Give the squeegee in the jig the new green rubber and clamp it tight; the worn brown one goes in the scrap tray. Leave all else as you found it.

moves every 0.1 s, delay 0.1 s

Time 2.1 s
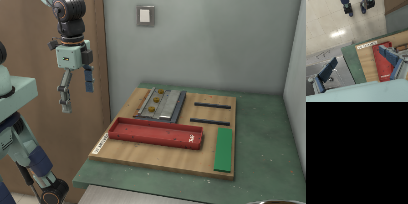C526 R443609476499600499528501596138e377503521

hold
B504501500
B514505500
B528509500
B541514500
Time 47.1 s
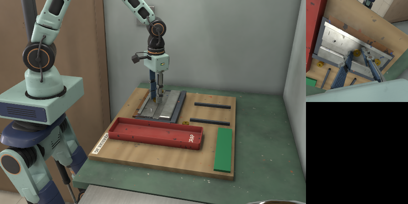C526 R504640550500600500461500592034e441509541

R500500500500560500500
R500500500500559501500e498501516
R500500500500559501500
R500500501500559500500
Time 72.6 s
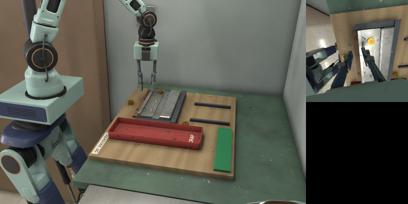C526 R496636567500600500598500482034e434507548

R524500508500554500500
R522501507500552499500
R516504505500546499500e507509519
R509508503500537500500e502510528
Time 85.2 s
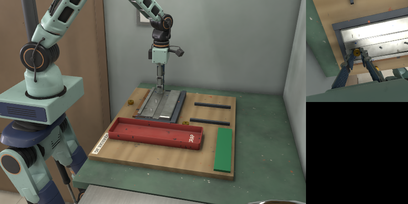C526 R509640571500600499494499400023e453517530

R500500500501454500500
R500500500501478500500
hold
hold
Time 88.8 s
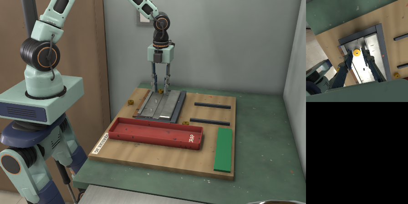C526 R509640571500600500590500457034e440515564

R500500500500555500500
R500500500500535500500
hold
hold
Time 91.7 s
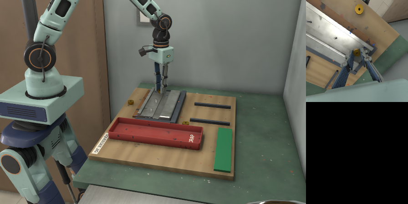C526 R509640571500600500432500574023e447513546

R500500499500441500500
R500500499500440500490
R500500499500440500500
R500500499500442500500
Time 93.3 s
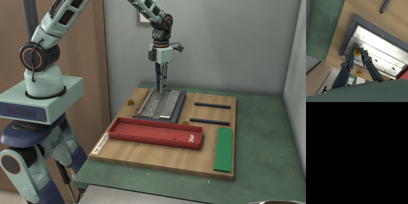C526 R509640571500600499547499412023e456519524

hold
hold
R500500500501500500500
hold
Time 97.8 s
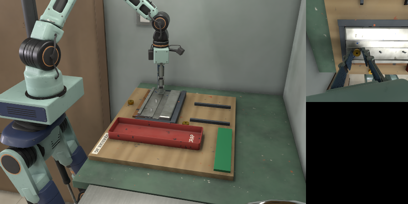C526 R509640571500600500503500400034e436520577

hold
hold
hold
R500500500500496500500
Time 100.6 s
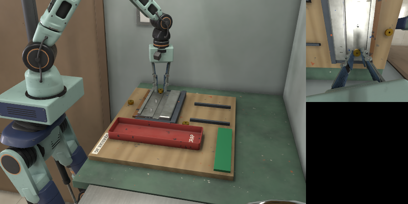C526 R509640571500600500401500483025e448514541

R500499499501441500500
R500499499501441500500
R500499500501440499500
R500498500501440499500
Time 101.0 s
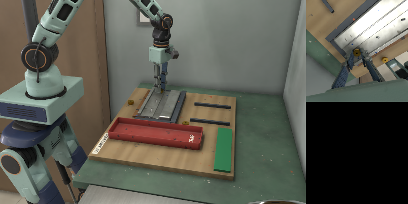C526 R509640571500600500451499413025e451515535

R500497500501440500500
R500497500500445500500
R500496500500465500500
R500494500500488500500e501501491
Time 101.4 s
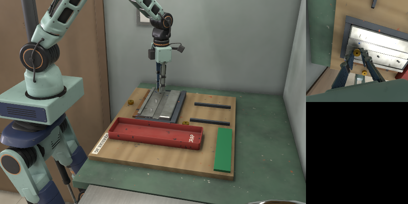C526 R509638571500600500537500407025e453517527

R500493501e500500493
R500494500e498499497
Re498499500
R500499500
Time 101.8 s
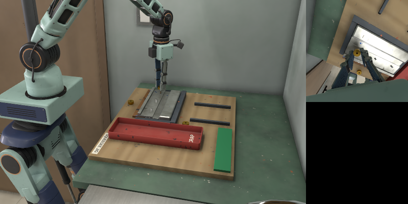C526 R509636571500600500546500411025e453517524

hold
hold
R493500507500508500500
R485500516500519500500
R476500527500530500500
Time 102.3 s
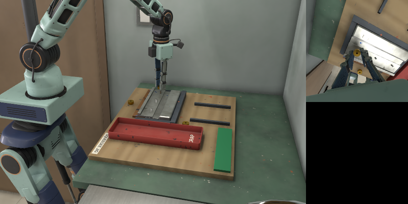C526 R508636572500600500542500409025e453517525

R470500533500538500500
R470500533500537500500
R474501528500534501500
R482508520500531501500
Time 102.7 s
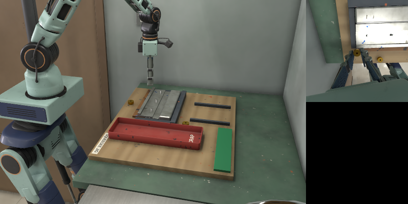C526 R497636585501600500493500400025e447513536

R488515513500529501500
R494522506500526500500
R498525502500524500500
R500520500500516500500
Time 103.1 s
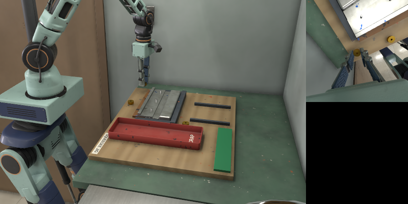C526 R491642592500600499451500413025e448514543

R501513500500508500500
R500506500
hold
hold
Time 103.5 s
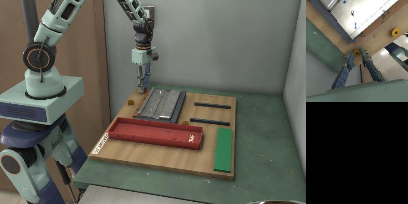C526 R491648592500600500438500422025e451516546

R500500500500500500510
R500500500500500500509
hold
hold
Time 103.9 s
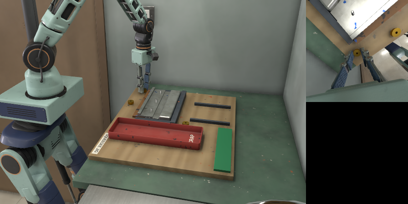C526 R491648592500600500438500422033e451516546

R500498500500501500500
R500490500500506500500
R500480499500513500500
R500475495500519500500
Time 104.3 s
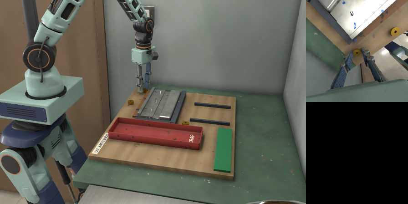C526 R491647592500600500435500424034e449515545

R501476490500522500489
R503483481500524500500
R504491471500525500500
R505496459500529501500
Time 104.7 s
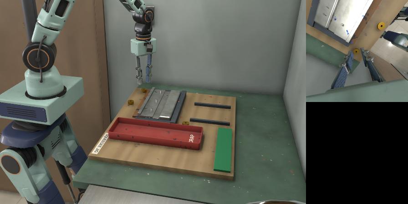C526 R492637587501600500414500449025e441510543

R506499450500533501500
R506500447500533500500
R505500450499532500500
R504500460499526500500
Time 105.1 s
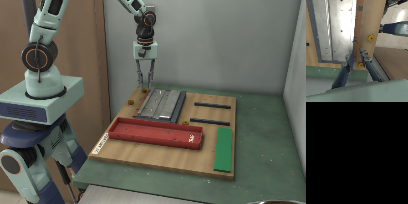C526 R493636567500600501400500493023e435507537

R503502471500519500500
R502508483499511500500
R501512492499505500500
R501514498
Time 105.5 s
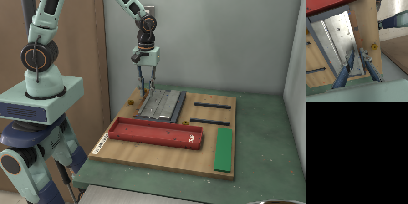C526 R494637553500600500403500524023e434506534

R500511500
R500506500
R499502500
hold
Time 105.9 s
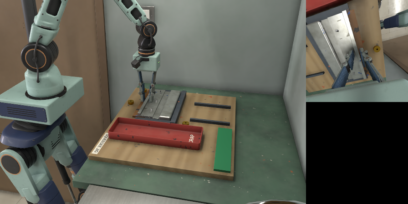C526 R495642553500600500403500525023e437508534

hold
R500501500500500501497
hold
R501501500500500500477
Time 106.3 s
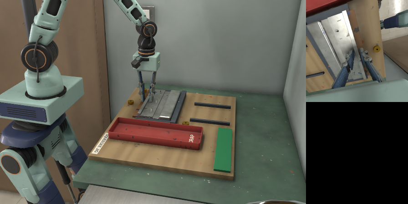C526 R495642553500600500403500525023e438508534

hold
hold
hold
hold
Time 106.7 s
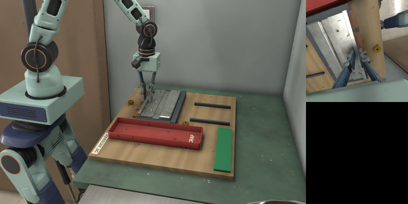C526 R495642553500600500403500525012e438508534

hold
hold
R500500500
R500496500
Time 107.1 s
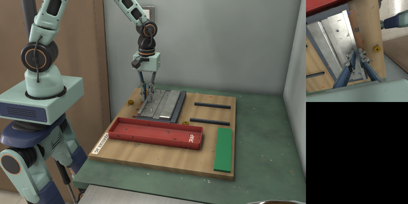C526 R495642553500600500403500525011e438508534

R500491500
R500488500
R500488501
R501488501
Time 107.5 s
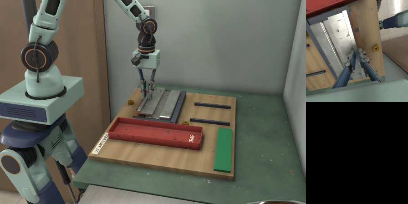C526 R495639553500600500403500525011e436507534

R501490500
R500494499
hold
hold
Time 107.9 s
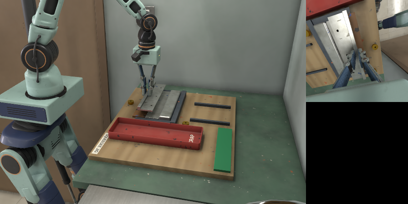C526 R495635553500600500403500525011e433506534

hold
R510499499
R522499497
R535499494
R545499492
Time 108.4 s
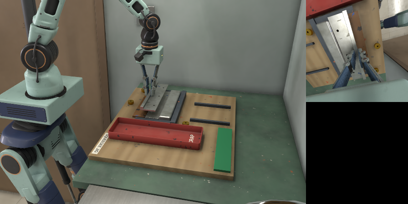C526 R499635552500600500403500525011e436507534

R551499491
R554499491
R555499490
R554499491e533525500
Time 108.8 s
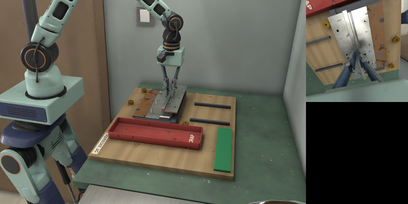C526 R520635548499600500403499525011e451515532

R548499492e529524501
R540499494e524522500
R529504495e519518499
R519510497e514514500
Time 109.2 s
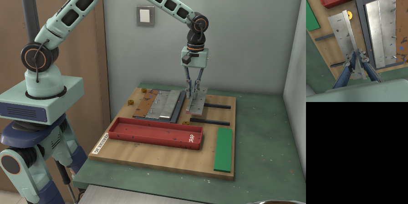C526 R541635544499600500403499525011e464526531

R510518499e511512500
R503522500e508510500
R500518500e506507500
R499512500e504504501
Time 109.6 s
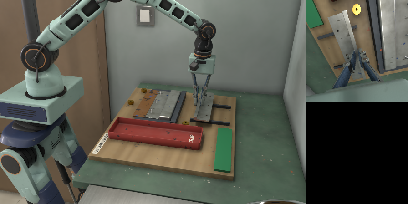C526 R546642543500600500403500525011e470532531

R500505500e502501501
hold
hold
hold
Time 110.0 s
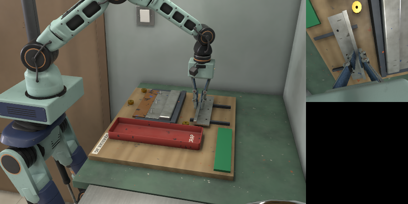C526 R546645543500600500403500525011e471533531

R499501500500500500513
hold
hold
hold
hold
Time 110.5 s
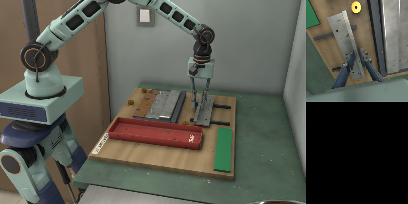C526 R546645543500600499403500525024e470533531

hold
R500496500
R500486500
R495479500501500500522
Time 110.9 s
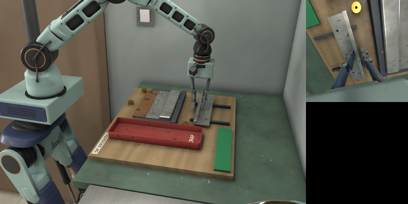C526 R546645543500600499403500525024e470532531

R487478501500500499500
R475484502499500498500
R464492503499500498500
R453497503499500497500
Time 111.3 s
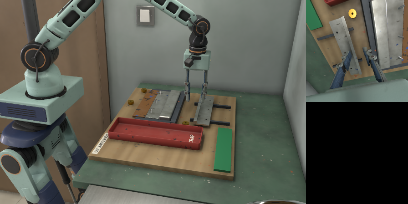C526 R541637543502600499403502525046e463525531

R447499503499500496500
R442499504499500496500
R440500504499500497500
R443500503499500497500
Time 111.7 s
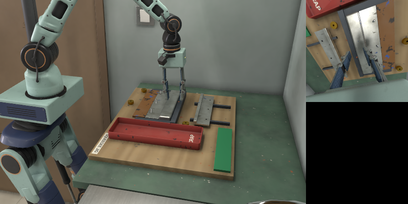C526 R518636545508600498404509525046e445511533

R450500503499500498500
R462503502499500499500
R475507501
R486511501500500500500
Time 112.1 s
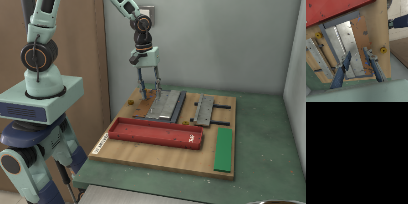C526 R497636547514599497404514525046e428504535

R495513500
R499512500
R501506500
hold
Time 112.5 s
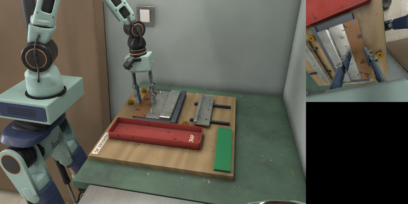C526 R493641547514599497404514525046e430504535

hold
R500502500
R500505501500499501500
R499506501
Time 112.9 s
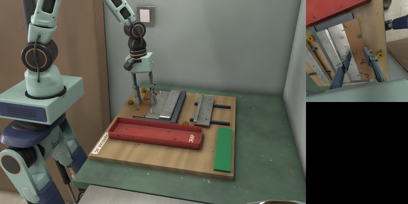C526 R493642547514599497404514525046e430504535

R499505500
R497503500500500499500
R494502501499500498500
R493501502499500497500
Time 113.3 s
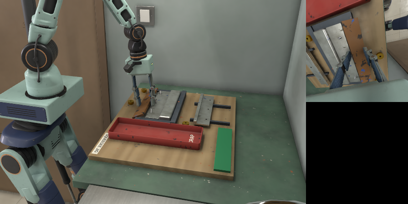C526 R493644548513599497404514524046e432505535

R493500502
R496500501500500499500
R498500500500500499500
R500498500500500498500
